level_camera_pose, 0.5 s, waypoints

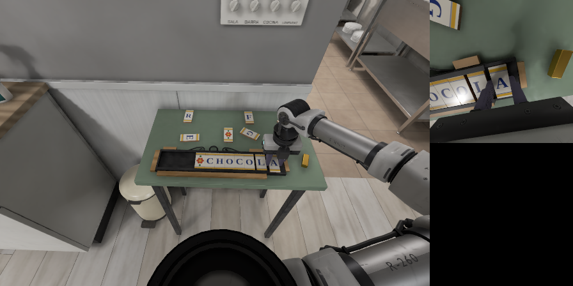R 208 572 393, 1 100 0, 100 0 -3, 34. Camera 594, 0 77 64, 100 0 0
R552643348501600500600500497034

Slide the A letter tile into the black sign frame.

R543643349500600500600500497049
